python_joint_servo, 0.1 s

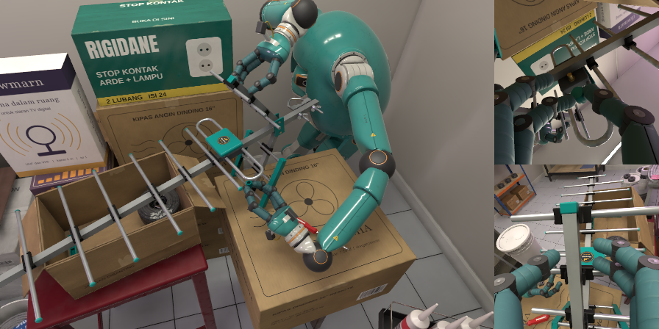R joints 145 -12 -45 45 42 -78 157, 452 392 420, 74 47 -48, 45 -88 -17, 35, tips 0 -27 145, 12 26 147, -12 25 146. L joints 25 82 -17 50 21 95 -38, 471 538 204, 51 -80 32, 73 60 33, 19, tips 0 16 147, 12 -33 147, -12 -8 143. Torso joints 415. Camera 611 1052 865, -16 -66 -73, -97 24 0
right.servo_j([2.533, -0.215, -0.790, 0.781, 0.725, -1.356, 2.739])
right.gripper.move(0.035)
right.move_thumb(0.000, -0.027, 0.145)
right.move_index(0.012, 0.026, 0.147)
right.move_middle(-0.012, 0.025, 0.146)
left.servo_j([0.431, 1.423, -0.294, 0.878, 0.359, 1.656, -0.659])
left.gripper.move(0.019)
left.move_thumb(0.000, 0.016, 0.147)
left.move_index(0.012, -0.033, 0.147)
left.move_middle(-0.012, -0.008, 0.143)
torso.move(0.415)

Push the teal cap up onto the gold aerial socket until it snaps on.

right.servo_j([2.533, -0.215, -0.790, 0.780, 0.726, -1.354, 2.737])
right.gripper.move(0.030)
right.move_thumb(0.000, -0.023, 0.145)
right.move_index(0.012, 0.022, 0.147)
right.move_middle(-0.012, 0.022, 0.146)
left.gripper.move(0.004)
left.move_thumb(0.000, 0.001, 0.142)
left.move_index(0.012, -0.032, 0.147)
left.move_middle(-0.012, 0.010, 0.134)
